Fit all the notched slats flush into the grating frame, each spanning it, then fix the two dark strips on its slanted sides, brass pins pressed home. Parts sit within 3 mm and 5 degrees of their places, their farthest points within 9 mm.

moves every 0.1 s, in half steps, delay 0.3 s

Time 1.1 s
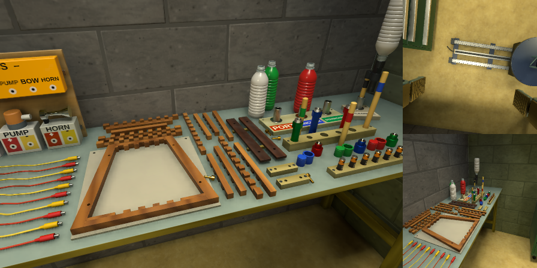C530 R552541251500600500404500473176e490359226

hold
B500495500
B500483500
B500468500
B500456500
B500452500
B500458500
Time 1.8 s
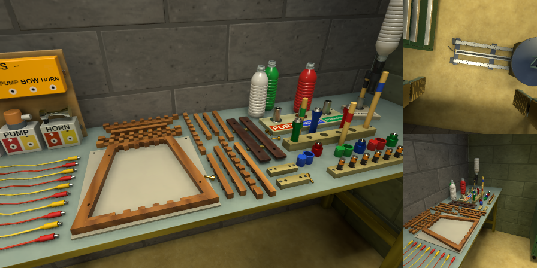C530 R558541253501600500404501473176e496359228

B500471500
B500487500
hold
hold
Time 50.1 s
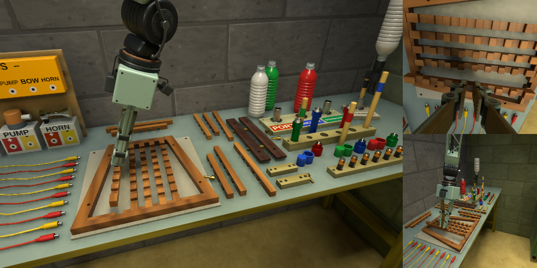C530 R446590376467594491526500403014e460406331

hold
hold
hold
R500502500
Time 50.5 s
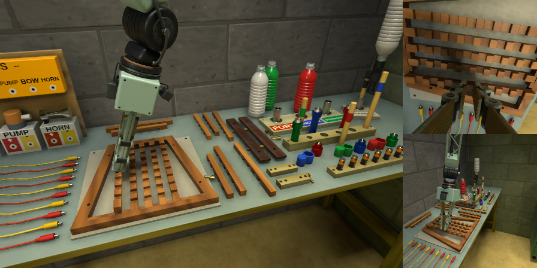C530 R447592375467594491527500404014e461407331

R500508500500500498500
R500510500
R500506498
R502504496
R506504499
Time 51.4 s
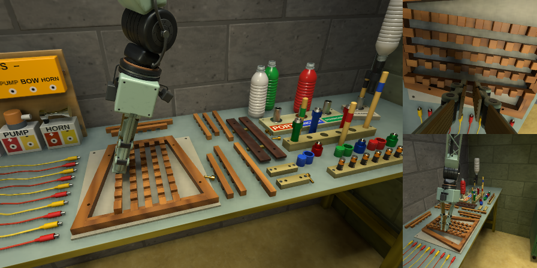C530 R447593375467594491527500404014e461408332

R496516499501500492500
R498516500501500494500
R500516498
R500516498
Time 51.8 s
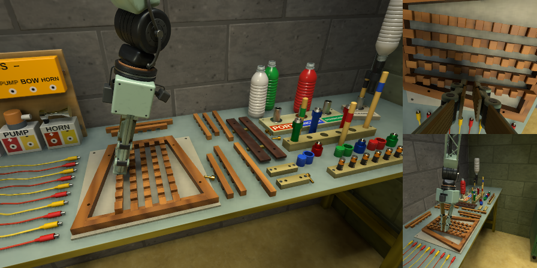C530 R447594375473596493527500404014e457407332

R500518500
R500518500
R500518500
hold
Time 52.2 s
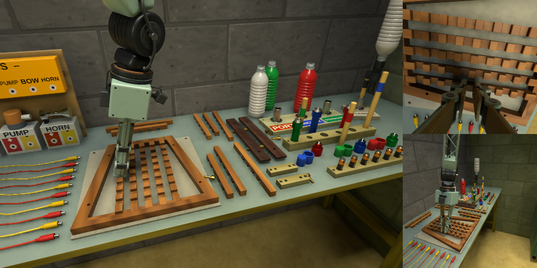C530 R446597375474596493527500404014e457408333

R500516500
hold
hold
R500508500
R500502500500500500510
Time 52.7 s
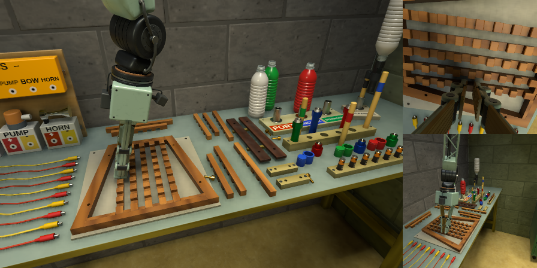C530 R446597375474596493527500404014e457409333

R500500500500500500504
hold
hold
R500498500
R502482500500506498500
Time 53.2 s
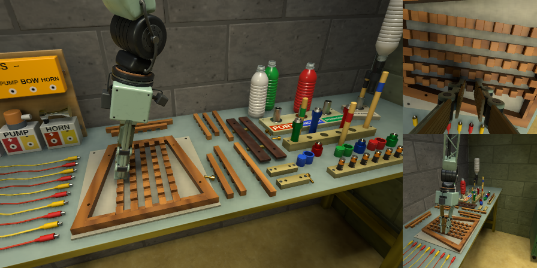C530 R446597375474596493527500404019e457409333

R506466501498512498505
R522460501497524496500
R540470503497532494500
R550482506497536494500
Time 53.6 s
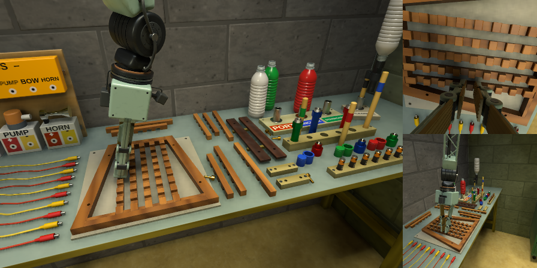C530 R447594375474596494523500403018e456405331

R556492507497538494500
R558500507495538493500
R558500505495538493500
R556500505497538494500
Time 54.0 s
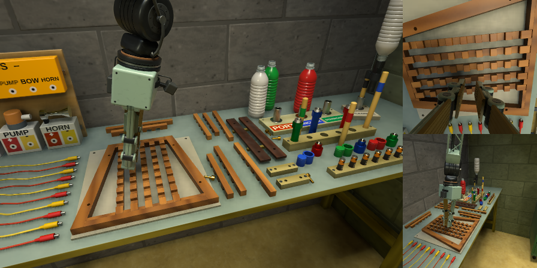C530 R456589376478597498497497400023e461401328

R558502505497538492500
R560500506497536492500
R556500505497536492500
R556500505495538491500
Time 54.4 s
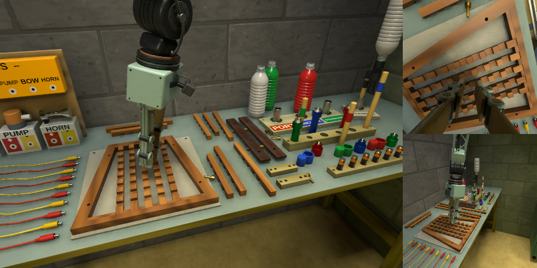C530 R469589378481598500469495405023e467401326

R558500505495538491500
R558502507497538492500
R558500505497538492500
R558500505497536492500
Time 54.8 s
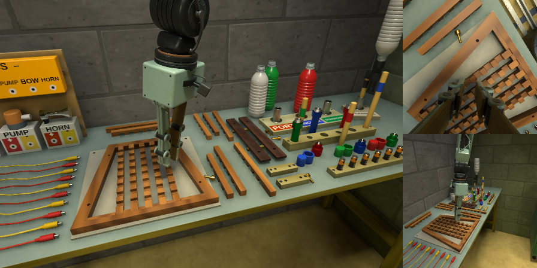C530 R481589379486599502444494417023e472402324

R558500505497536492500
R556500507497538492500
R556500505497538492500
R558504505495538491500
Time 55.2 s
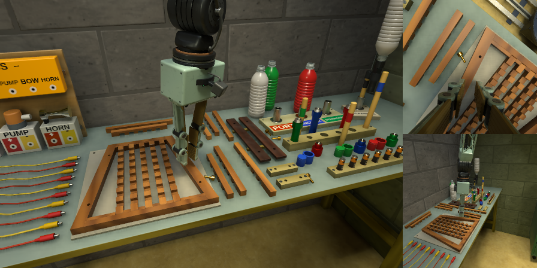C530 R493589380491600502423495436023e477403323

R556508505495536491500
R542518503497532492500
R528526504499528492500
R514526502499518494500
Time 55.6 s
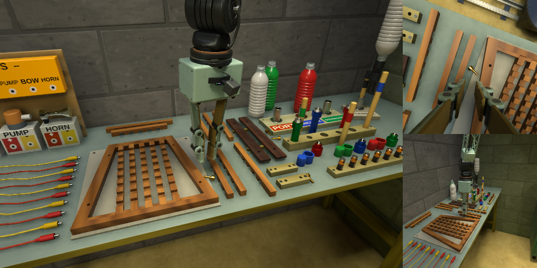C530 R505590381496600501408497460023e482406323

R504518501
R500508500
hold
hold
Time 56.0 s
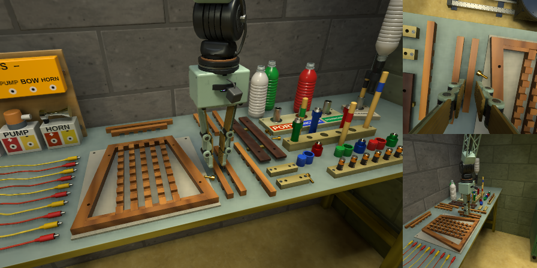C530 R509595382499600500404499473023e483410325

hold
R500508500
R500516500
R500518500
R500512500
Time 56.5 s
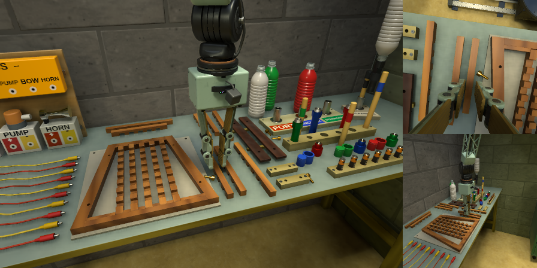C530 R509595382500600500404500473023e483411325

hold
R500502500
R500502500500500500477
hold
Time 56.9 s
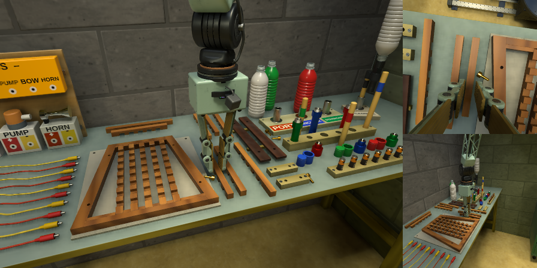C530 R509598382500600500404500473023e484413326

hold
hold
hold
hold
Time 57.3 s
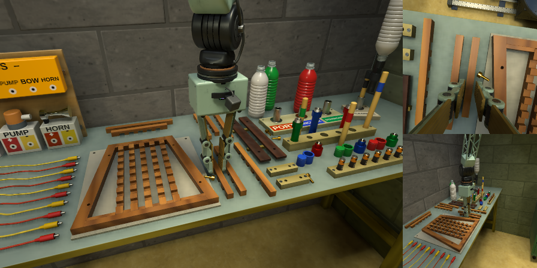C530 R509599382500600500404500473016e484413327

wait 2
R500480500
R500462502500502500500
R496450501500512500500
R490456503500524500500
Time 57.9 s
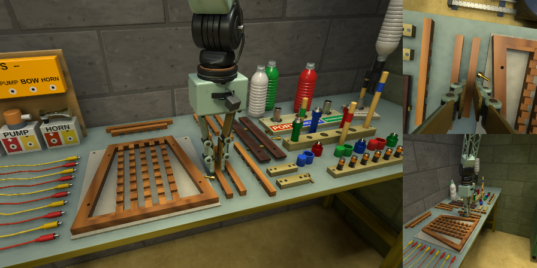C530 R509598382500600500404500473015e483412326

R475466507498530500500
R464476512498534502500
R458490517498536500500
R458496517500536500500
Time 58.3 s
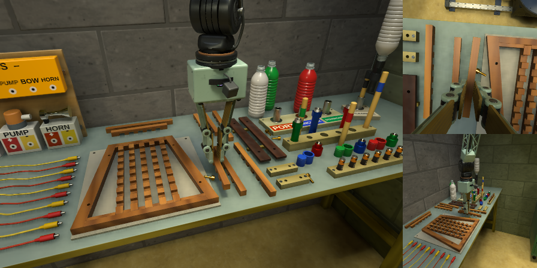C530 R508590382500600501402500482015e481406323

R456498517502536500500
R456500517502536502500
R456498517500536502500
R455500518500536502500
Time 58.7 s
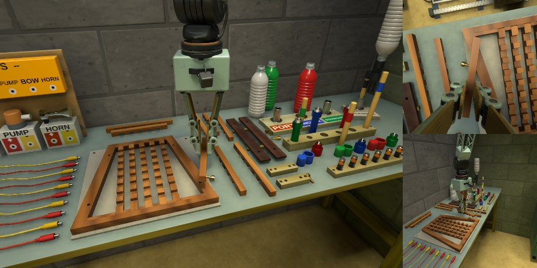C530 R499587386501600500401501511015e473404325

R456500517500536502500
R456500515500536502500
R456500515502536502500
R456500517502536500500
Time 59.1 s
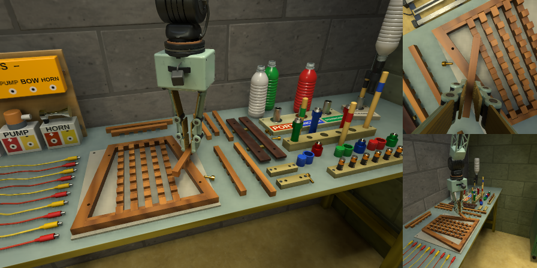C530 R489586389500600500407500538015e467404327

R456500517500536500500
R456500517500536502500
R456500517500536502500
R456500517500536502500
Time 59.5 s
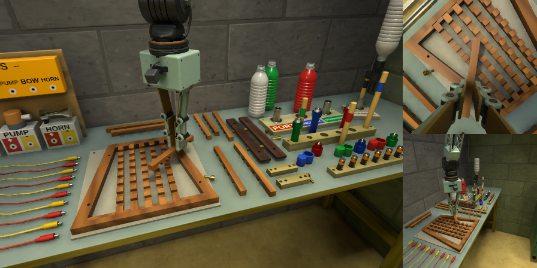C530 R480586392500600501421500561015e461404329

R456500517500536500500
R458502517500536500500
R458504517502536502500
R460510515502536502500
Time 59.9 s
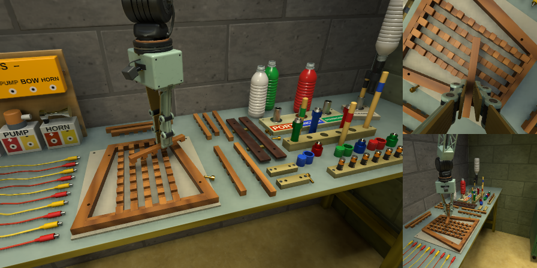C530 R470586396500600500440500580015e454404331

R468518510502532502500
R479522507500526500500
R492520503500516500500
R496514501
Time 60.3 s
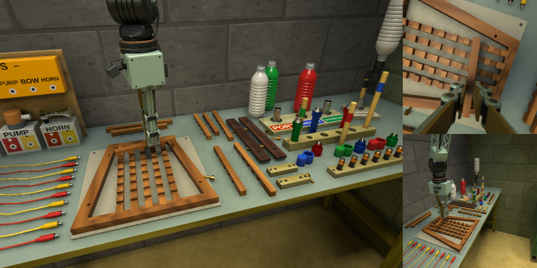C530 R462588399500600500464500593015e449406334

R500506500
hold
hold
hold
